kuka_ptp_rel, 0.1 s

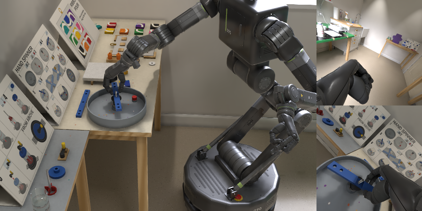R joints 61 9 -50 76 16 -91 57, 615 -65 90, 0 0 -100, 97 -26 0, 18, tips 15 29 124, 24 62 125, 6 62 125, -10 43 56, -22 42 51. L joints -32 32 52 133 10 -72 111, 290 608 164, 80 19 -57, 23 -97 0, 0, tips 21 -44 81, 17 -48 124, 6 -44 74, -10 -41 66, -22 -39 60. Torso joints 281. Base. Camera 1117 1516 1162, -33 -75 -57, -91 41 0

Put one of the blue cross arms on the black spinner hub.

R: GRIP(17.0)
R: SET_thumb({thumb_x -0.5, thumb_y -6.7, thumb_z 1.5})
R: SET_index({index_x 0.5, index_y 4.1, index_z 1.0})
R: SET_middle({middle_x 0.1, middle_y 3.1, middle_z 1.0})
